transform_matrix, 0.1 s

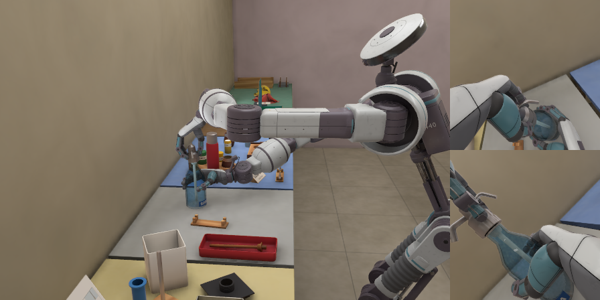R 864 243 99, 20 95 -23, 98 -20 1, 74, tips 26 11 153, 32 105 154, 7 107 155. L 866 222 250, -12 -3 -99, -81 -58 12, 35, tips 22 -31 153, 30 -84 154, 5 -87 155. Base. Camera -213 1682 848, 50 -81 -31, -85 -52 -3
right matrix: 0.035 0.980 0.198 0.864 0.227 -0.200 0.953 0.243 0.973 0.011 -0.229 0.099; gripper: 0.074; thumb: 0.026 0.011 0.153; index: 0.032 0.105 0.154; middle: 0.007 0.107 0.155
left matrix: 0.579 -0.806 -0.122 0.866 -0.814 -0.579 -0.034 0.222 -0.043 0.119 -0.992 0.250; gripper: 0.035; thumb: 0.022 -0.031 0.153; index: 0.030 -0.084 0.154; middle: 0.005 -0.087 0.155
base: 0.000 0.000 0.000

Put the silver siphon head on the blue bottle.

right matrix: 0.049 0.980 0.195 0.864 0.226 -0.201 0.953 0.243 0.973 -0.003 -0.231 0.088; gripper: 0.060; thumb: 0.025 0.051 0.147; index: 0.030 0.079 0.152; middle: 0.006 0.094 0.153
left matrix: 0.580 -0.809 -0.102 0.865 -0.814 -0.581 -0.015 0.220 -0.047 0.091 -0.995 0.248; gripper: 0.019; thumb: 0.024 -0.060 0.144; index: 0.029 -0.067 0.149; middle: 0.006 -0.072 0.150
